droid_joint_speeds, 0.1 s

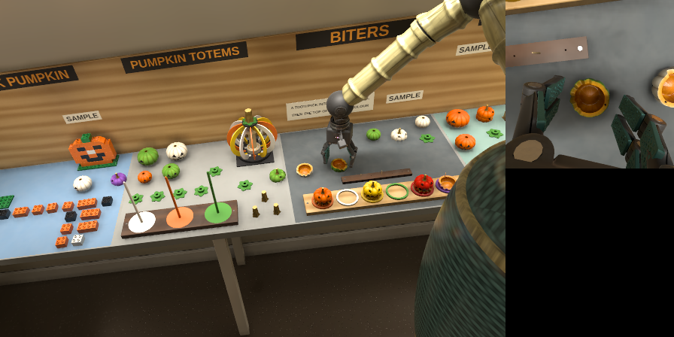R joints 117 32 30 101 -69 -45 -78, 743 -254 45, -1 0 -100, 82 57 -1, 77. Torso joints 689. Base. Camera -64 557 1054, 65 -37 -67, -58 -81 -12

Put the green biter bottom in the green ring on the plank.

[-0.04, -0.02, -0.01, -0.01, -0.02, 0.04, 0.02, 0.31, -0.001, 0.000, 0.000, 0.00]
